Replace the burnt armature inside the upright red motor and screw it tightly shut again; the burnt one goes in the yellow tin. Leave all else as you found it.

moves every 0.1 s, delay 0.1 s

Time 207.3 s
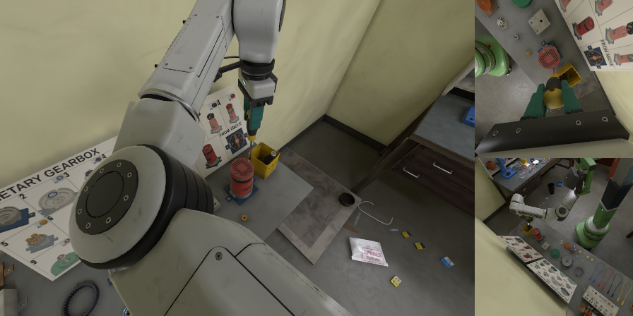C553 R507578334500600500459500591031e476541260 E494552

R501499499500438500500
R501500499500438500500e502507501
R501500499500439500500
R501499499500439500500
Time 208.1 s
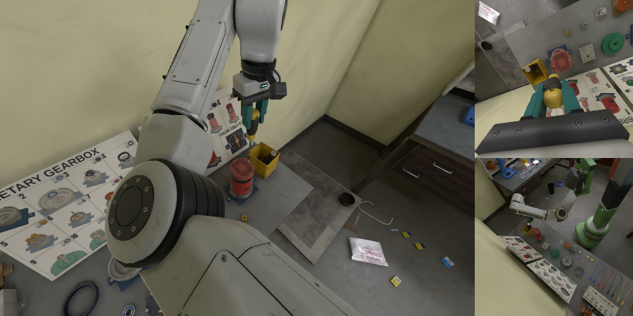C553 R508578334500600500420500440031e479547261 E494552

R501499500500439500500
R501500501500439500500e504507502
R501499501500439500500e502503501
R501499501500441500500e501500501
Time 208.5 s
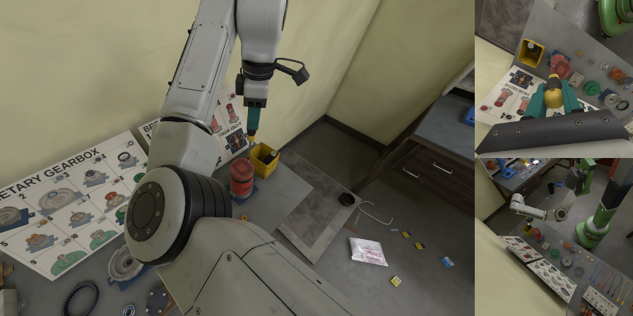C553 R508578334500600500508500400031e481551263 E494552

R501500500500461500500
R500500500500484500500
hold
hold
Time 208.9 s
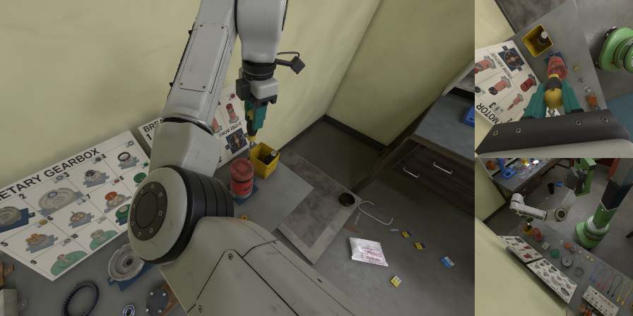C553 R508578334500600500542500409031e481551263 E494552

R500502500e498497499
R501505501e497496498
R501507501e497496498
R500508500500504500500e495494496
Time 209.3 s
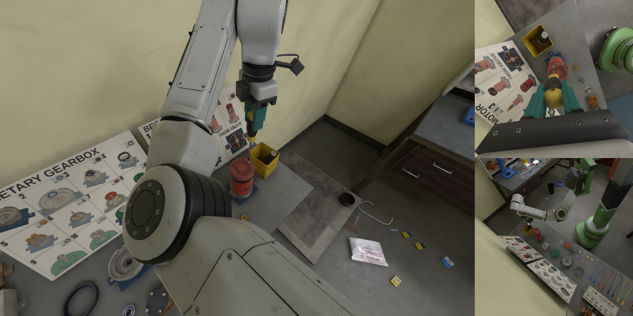C553 R509580334500600500542500409031e480550262 E494552

R500505499500525500500e489476494
R499503499501547501500e486463493
R499502499501559501500
R498502499501561501500e496487498
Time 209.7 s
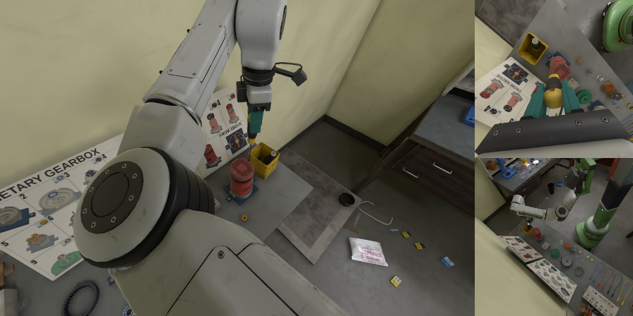C553 R509581334501600500498500400031e477542260 E494552

R498502500501561501500
R498502500501560501500
R499502501502559501500
R499502501502559501500
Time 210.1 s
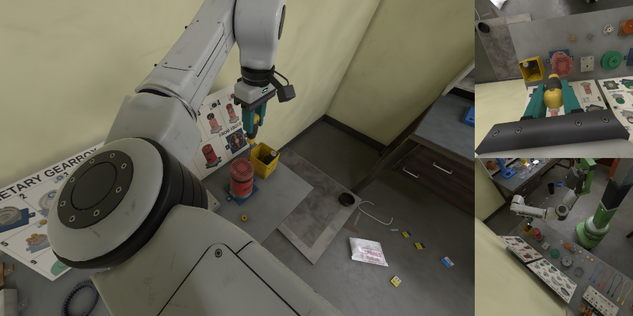C553 R508581333501600499422500437031e476538260 E494552

R499502501502560500500
R499502501502561500500
R499502502502561500500
R500502502501560499500
